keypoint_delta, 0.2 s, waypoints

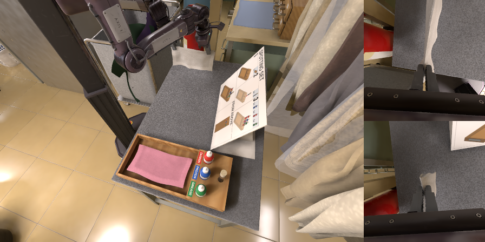R 113 529 804, 27 95 14, -26 21 -94, 4. L -71 530 862, 28 95 13, -27 21 -94, 4. Base. Camera 701, -5 83 56, 100 6 0

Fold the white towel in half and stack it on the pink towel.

R496488499507497498510496507 L497487497507496509504497501 B500500500
